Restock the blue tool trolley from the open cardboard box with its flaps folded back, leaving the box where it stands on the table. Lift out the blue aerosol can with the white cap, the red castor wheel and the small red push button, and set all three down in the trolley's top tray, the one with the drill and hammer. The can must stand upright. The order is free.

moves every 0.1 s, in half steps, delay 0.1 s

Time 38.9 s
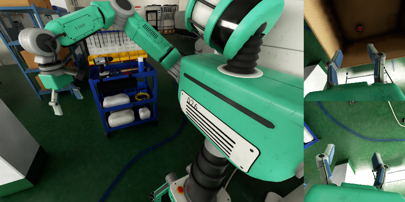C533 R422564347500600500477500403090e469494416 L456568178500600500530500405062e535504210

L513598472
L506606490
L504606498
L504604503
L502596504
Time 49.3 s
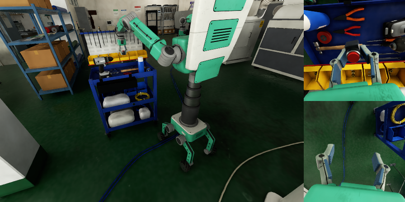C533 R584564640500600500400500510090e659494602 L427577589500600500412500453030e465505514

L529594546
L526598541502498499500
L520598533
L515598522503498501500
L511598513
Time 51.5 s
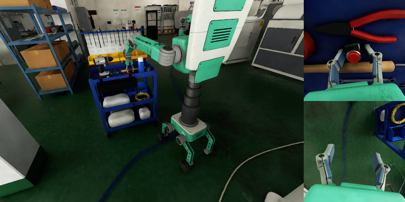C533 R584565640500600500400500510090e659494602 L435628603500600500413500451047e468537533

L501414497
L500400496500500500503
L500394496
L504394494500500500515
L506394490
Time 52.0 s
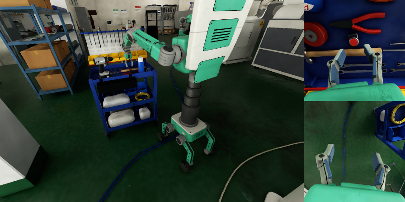C533 R584564640500600500400500510090e659493602 L435608603500600500413500451050e468525529

L510394484499500498513
L513396476
L518400467500500500514
L523404460e508440461
L529406453498500501513e507440455
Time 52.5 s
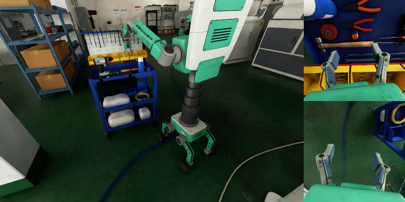C533 R584565640500600500400500510090e659493602 L437582599500600501413500451088e470508521

L532412447e510440451
L533416444499500498511e514442451
L532422447e515450453
L527432454499500498504e512462461
L521450465
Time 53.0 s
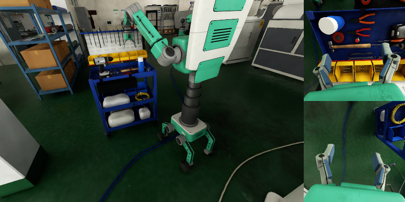C533 R584565640500600500400500510090e659494602 L445560586500600501413500451111e474491507

L514472478
hold
L501496497
hold
L501496497
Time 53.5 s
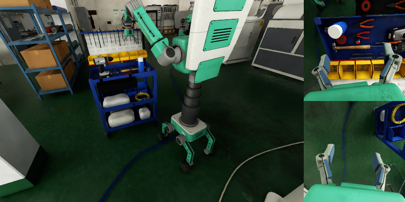C533 R584564640500600500400500510090e659494602 L448554582500600500413500451115e475486501

hold
hold
hold
hold
hold
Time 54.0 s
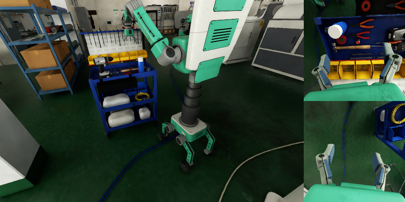C533 R584564640500600500400500510090e659494602 L448553582500600500413500451115e475486501

hold
hold
hold
hold
hold
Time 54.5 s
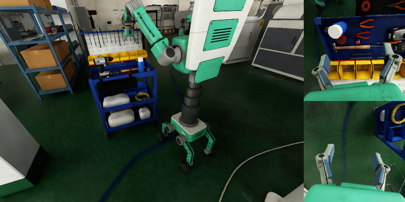C533 R584564640500600500400500510090e659494602 L448553582500600500413500451115e475486502

done
